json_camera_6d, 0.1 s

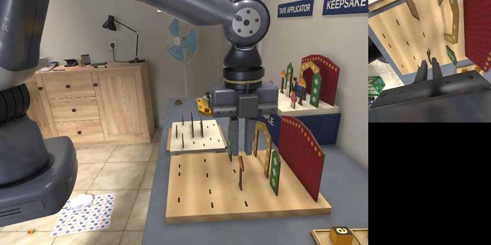R 110 49 473, 6 93 36, 100 -6 -2, 14. Base. Camera 336, -7 -93 -37
{"arm": {"position": [0.110, 0.049, 0.473], "rotation": [-0.002, -0.359, 0.933, 0.998, -0.061, -0.021], "gripper": 0.014}, "base": [0.000, 0.000, 0.000]}

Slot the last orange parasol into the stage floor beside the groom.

{"arm": {"position": [0.110, 0.054, 0.476], "rotation": [-0.002, -0.358, 0.934, 0.998, -0.061, -0.022], "gripper": 0.014}, "base": [0.000, 0.000, 0.000]}
